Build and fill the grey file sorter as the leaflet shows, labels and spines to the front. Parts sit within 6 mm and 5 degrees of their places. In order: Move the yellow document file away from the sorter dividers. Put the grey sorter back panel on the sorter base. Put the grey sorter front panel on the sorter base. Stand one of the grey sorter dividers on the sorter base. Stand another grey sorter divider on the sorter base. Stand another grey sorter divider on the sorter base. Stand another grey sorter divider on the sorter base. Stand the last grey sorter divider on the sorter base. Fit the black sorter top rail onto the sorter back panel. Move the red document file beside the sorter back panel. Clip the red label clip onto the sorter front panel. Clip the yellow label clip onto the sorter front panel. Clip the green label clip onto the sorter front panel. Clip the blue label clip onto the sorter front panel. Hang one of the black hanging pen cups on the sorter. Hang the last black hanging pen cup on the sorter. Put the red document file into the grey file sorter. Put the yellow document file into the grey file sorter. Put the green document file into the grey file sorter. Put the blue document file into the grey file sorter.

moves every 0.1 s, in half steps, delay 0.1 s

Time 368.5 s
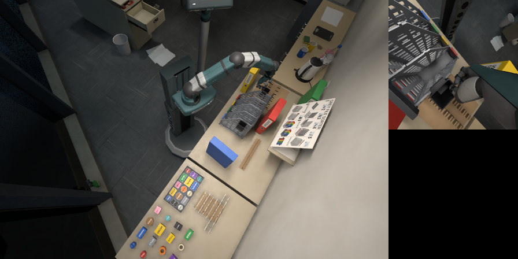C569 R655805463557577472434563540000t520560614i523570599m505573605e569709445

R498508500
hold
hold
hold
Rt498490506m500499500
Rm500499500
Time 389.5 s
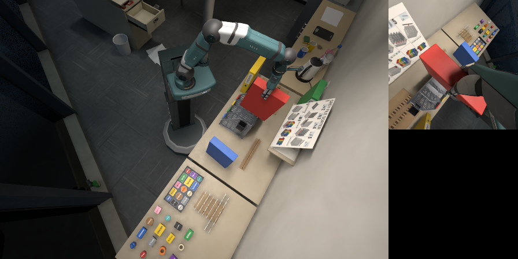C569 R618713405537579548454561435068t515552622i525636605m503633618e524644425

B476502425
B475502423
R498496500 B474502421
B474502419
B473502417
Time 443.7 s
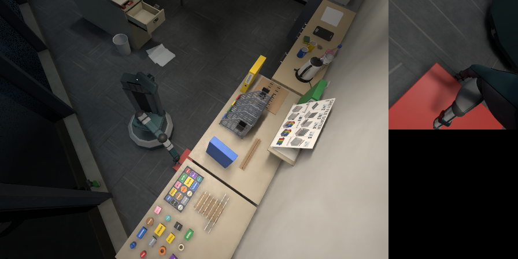C569 R467999353547582468433557547096t515488623i521606624m504606625e433914390

R500510498
R500506498
hold
Rm500499500
R500500500i500499500m500498500
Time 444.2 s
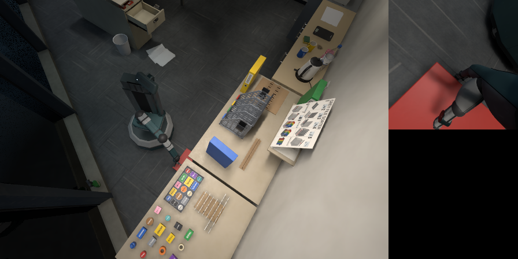C569 R467999353547582468433557547096t515488623i521606624m504605625e433916390

Ri501500500m500485501
Ri501488503
Ri501487503m500487501
hold
Ri501493502
hold
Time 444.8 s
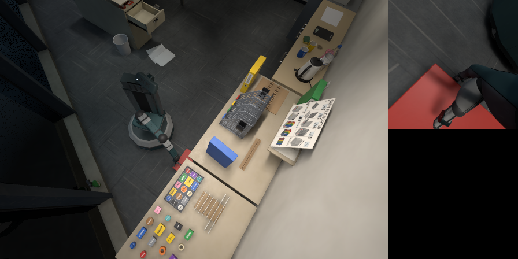C569 R466999354546583468432556548094t515488623i522597627m504597626e433916390

hold
hold
Rm500494500
hold
Ri500494501
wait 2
R507492493
R509486494i500495501
R510482492
R510482492
R510484492
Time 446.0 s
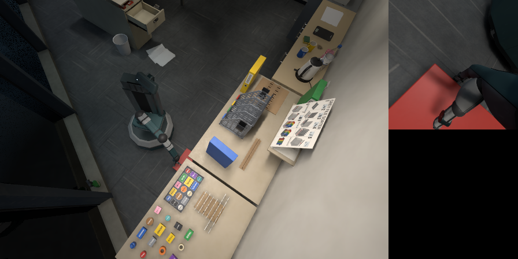C569 R466999354546583469432556548094t515488623i522597627m505597626e433915390

hold
hold
hold
R510502492
R509508494
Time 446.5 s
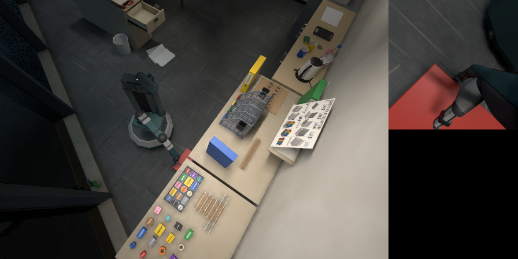C569 R466999354546583469432556548095t515488623i522597627m504598626e433913390

R507508495
R503504496
R496500499
R493496505498502498500
R495494503i500496501
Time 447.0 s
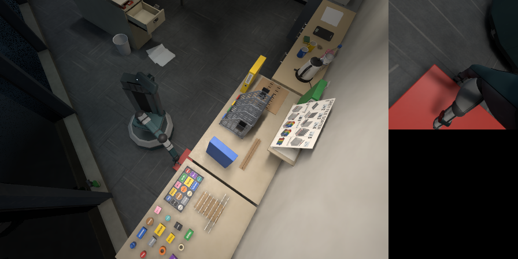C569 R465999354547583468433556548093t515488623i522595627m504595626e433915390

Rm500496500
Rm500494499
Rm500492499
Rt502510502i500494501m500508500
Rt503517503i502513497m500515499
Rt504528504m500515499
Rt502525502i503512496m500515497
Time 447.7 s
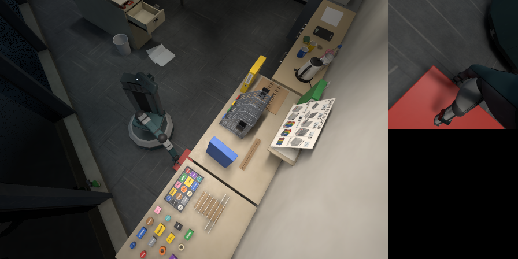C569 R465999355547582468433557548086t516492624i522592628m504594626e433914390

Rt502524501i501512496m500515497
Rt502524498i499508497m500515496
Rt503523497m500515495
Rt502517497i499506497m500513494
Ri500506497m500511496
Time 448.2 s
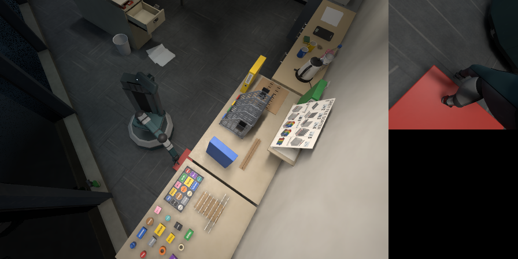C569 R465999355547582467433557548067t520533626i524609623m504621621e433914390

Ri500506497m500508497
Ri500506497m500505498
Ri500506497m500505498
Ri500506497m500505498
Ri501506497m500504498
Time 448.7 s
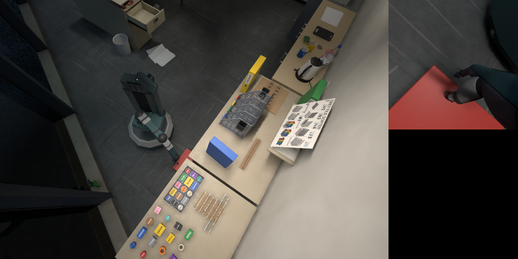C569 R465999355547582467433557548067t522542624i523613621m504634616e433914390

R500494502495500495500i501506497m500504498
R500488502488500488500i501506497m500504498
R499480504483498483500i500506496m500504498
R499476506481498480500i500506496
R499476508479500480500i500507495
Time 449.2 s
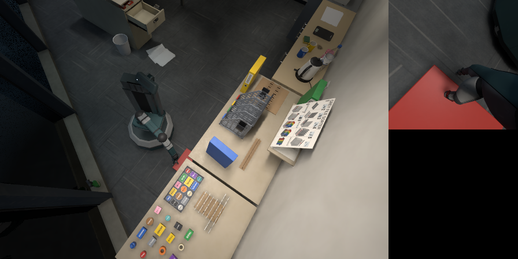C569 R465999355553576462438565543075t521543624i524622616m504642612e433909390

R499476506478500478500i501508494
R499476506478500478500i501507494
R499478506480498478500i501506495
R499480504483498483500
R499486504488500488500
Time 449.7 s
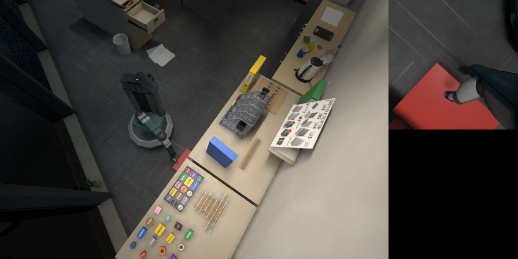C569 R465999356566555449452583528080t521542624i525633608m504643612e433903391

R500492502493500493500t500501499i500501499
Rt500500499
Rt500499500
hold
Rt500499500
Rt500499500
Rt500499500
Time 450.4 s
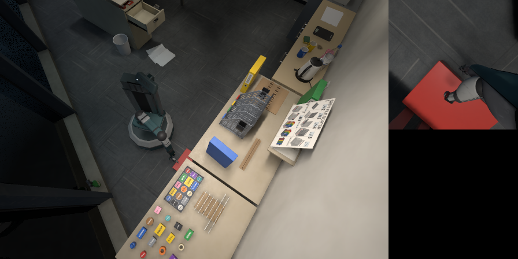C569 R465999356569548446457588522083t522541623i525635606m504643612e433903391

hold
hold
hold
hold
hold
Rt500499500
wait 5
Rt500501500
hold
R505504497
R511508494
R516510491t500499500
R518508489
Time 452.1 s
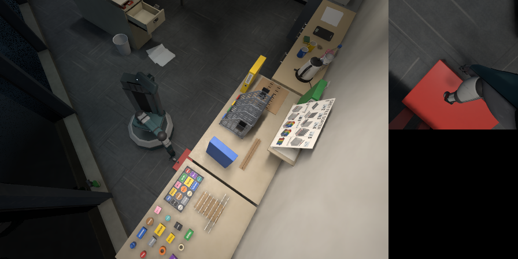C569 R466999355569548446457588522084t522540623i525635606m504643612e433904391

R514506492
hold
hold
Rt500501500i499498502m500497502
R500500500i498494505m500486509
Ri498494505
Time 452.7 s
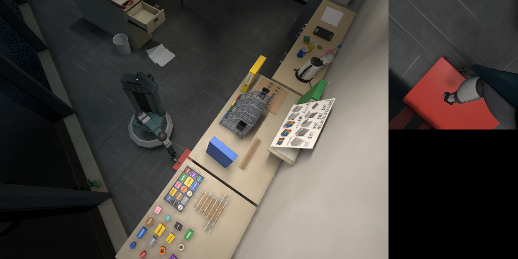C569 R469999354570548446457588523083t522540623i525634607m504641612e434906391

Ri499493506m500486509
R502498498498500498500i499494504m500486508
Rt500499500i499495504m500486508
Ri499495504m499485508
Rt500501500i500495504
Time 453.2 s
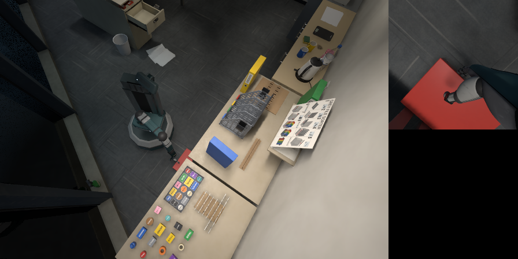C569 R468999355569548447457587523076t522540623i523627613m504634618e434906391

Rt500502499m500485507
Rt500503499m500485507
Rt500503499i500497502
R511494494t501504498m500487506
Rt501503499
R512488492500500500500t500501500
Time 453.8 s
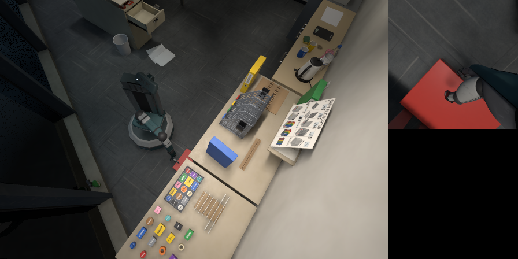C569 R468999355569549447456587524070t522543622i523624615m503631619e434906391

R514480490502500502500
R516474489505500505500t500498501
R519472487507500505500t500497501
R519470485507500507500
R521470486507500507500
